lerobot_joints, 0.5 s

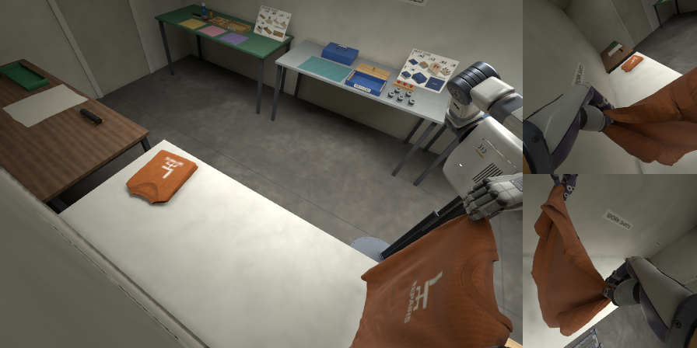R joints 133 -14 -86 86 -98 92 -82, 408 220 673, 24 2 -97, 97 6 24, 0, tips 17 41 124, 22 53 126, 4 47 125, -12 47 122, -28 49 110. L joints 111 52 -79 32 118 -88 -55, 641 500 676, 18 -16 -97, -72 65 -24, 0, tips 12 -44 123, 21 -50 126, 2 -51 127, -12 -46 121, -27 -49 109. Torso joints 924. Base. Camera 1043 451 1183, -13 -62 -77, -99 12 7
{"right_j1.pos": 133.4, "right_j2.pos": -14.4, "right_j3.pos": -86.0, "right_j4.pos": 86.3, "right_j5.pos": -98.2, "right_j6.pos": 92.5, "right_j7.pos": -82.2, "right_grip.pos": 0, "right_thumb_x.pos": 17.2, "right_thumb_y.pos": 41.5, "right_thumb_z.pos": 124.1, "right_index_x.pos": 22.3, "right_index_y.pos": 52.9, "right_index_z.pos": 126.4, "right_middle_x.pos": 3.9, "right_middle_y.pos": 46.9, "right_middle_z.pos": 125.4, "right_ring_x.pos": -12.4, "right_ring_y.pos": 47.3, "right_ring_z.pos": 122.0, "right_little_x.pos": -28.0, "right_little_y.pos": 48.7, "right_little_z.pos": 109.6, "left_j1.pos": 111.0, "left_j2.pos": 52.0, "left_j3.pos": -79.2, "left_j4.pos": 31.8, "left_j5.pos": 117.5, "left_j6.pos": -88.3, "left_j7.pos": -55.0, "left_grip.pos": 0, "left_thumb_x.pos": 11.5, "left_thumb_y.pos": -43.7, "left_thumb_z.pos": 123.4, "left_index_x.pos": 21.4, "left_index_y.pos": -50.2, "left_index_z.pos": 125.6, "left_middle_x.pos": 1.7, "left_middle_y.pos": -50.7, "left_middle_z.pos": 127.2, "left_ring_x.pos": -12.1, "left_ring_y.pos": -46.5, "left_ring_z.pos": 121.5, "left_little_x.pos": -27.2, "left_little_y.pos": -49.3, "left_little_z.pos": 109.3, "t1.pos": 924.0, "forward.pos": 0.0, "left.pos": 0.0, "turn_left.pos": 0.0}

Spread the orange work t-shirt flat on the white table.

{"right_j1.pos": 133.5, "right_j2.pos": -14.5, "right_j3.pos": -86.0, "right_j4.pos": 86.3, "right_j5.pos": -98.2, "right_j6.pos": 92.6, "right_j7.pos": -82.1, "right_grip.pos": 0, "right_thumb_x.pos": 20.8, "right_thumb_y.pos": 79.1, "right_thumb_z.pos": 101.9, "right_index_x.pos": 18.8, "right_index_y.pos": 27.8, "right_index_z.pos": 113.7, "right_middle_x.pos": 4.9, "right_middle_y.pos": 36.6, "right_middle_z.pos": 119.0, "right_ring_x.pos": -12.4, "right_ring_y.pos": 47.8, "right_ring_z.pos": 122.0, "right_little_x.pos": -27.5, "right_little_y.pos": 49.1, "right_little_z.pos": 109.5, "left_j1.pos": 111.1, "left_j2.pos": 52.2, "left_j3.pos": -79.2, "left_j4.pos": 32.0, "left_j5.pos": 117.5, "left_j6.pos": -88.4, "left_j7.pos": -55.0, "left_grip.pos": 0, "left_thumb_x.pos": 20.3, "left_thumb_y.pos": -79.4, "left_thumb_z.pos": 102.6, "left_index_x.pos": 18.4, "left_index_y.pos": -26.8, "left_index_z.pos": 113.6, "left_middle_x.pos": 5.0, "left_middle_y.pos": -36.9, "left_middle_z.pos": 118.9, "left_ring_x.pos": -12.1, "left_ring_y.pos": -46.5, "left_ring_z.pos": 121.5, "left_little_x.pos": -27.3, "left_little_y.pos": -50.1, "left_little_z.pos": 109.3, "t1.pos": 924.0, "forward.pos": -0.2, "left.pos": 0.1, "turn_left.pos": 0.0}
